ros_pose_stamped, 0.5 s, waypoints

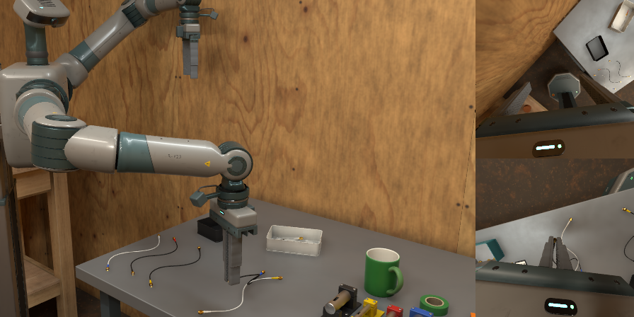R 482 -715 101, 0 0 -100, -22 98 0, 8. L 539 84 463, 0 0 -100, 0 -100 0, 128. Camera 225 -1673 625, 26 93 -25, 96 -26 1
right_pose: {position: {x: 0.4819, y: -0.7146, z: 0.1014}, orientation: {x: -0.112, y: 0.994, z: 0.000, w: 0.002}}
right_gripper: {position: 0.0080}
left_pose: {position: {x: 0.5385, y: 0.0841, z: 0.4629}, orientation: {x: 1.000, y: 0.001, z: 0.001, w: 0.000}}
left_gripper: {position: 0.1280}

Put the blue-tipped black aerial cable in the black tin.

right_pose: {position: {x: 0.5548, y: -0.6947, z: 0.2188}, orientation: {x: -0.184, y: 0.983, z: -0.010, w: 0.016}}
right_gripper: {position: 0.0000}
left_pose: {position: {x: 0.5386, y: 0.0841, z: 0.4629}, orientation: {x: 1.000, y: 0.001, z: 0.000, w: 0.000}}
